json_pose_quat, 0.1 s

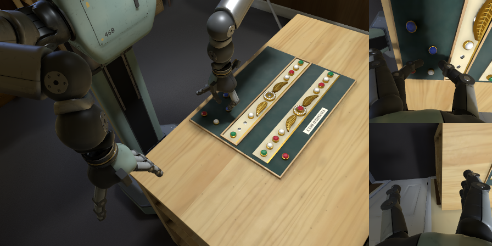R 511 -327 263, 0 0 -100, 0 100 0, 126, tips 0 -75 145, 23 74 147, 0 74 147, -23 74 147. L 405 126 64, 1 1 -100, 100 1 1, 30, tips 0 26 145, 23 -99 133, 0 -22 146, -23 -102 130. Base. Camera 849 -377 822, -51 36 -78, 71 69 -15
{"right": {"position": [0.511, -0.327, 0.263], "rotation": [0.001, 0.000, -1.000, 0.000], "gripper": 0.126, "thumb": [0.000, -0.075, 0.145], "index": [0.023, 0.074, 0.147], "middle": [0.000, 0.074, 0.147], "ring": [-0.023, 0.074, 0.147]}, "left": {"position": [0.405, 0.126, 0.064], "rotation": [0.000, 0.703, 0.711, 0.004], "gripper": 0.030, "thumb": [0.000, 0.026, 0.145], "index": [0.023, -0.099, 0.133], "middle": [0.000, -0.022, 0.146], "ring": [-0.023, -0.102, 0.130]}, "base": [0.000, 0.000, 0.000]}

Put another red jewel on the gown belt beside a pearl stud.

{"right": {"position": [0.510, -0.328, 0.263]}, "left": {"position": [0.374, 0.093, 0.060], "rotation": [0.000, 0.703, 0.711, 0.003], "gripper": 0.029, "thumb": [0.000, 0.025, 0.145], "index": [0.023, -0.103, 0.129], "ring": [-0.023, -0.103, 0.130]}}
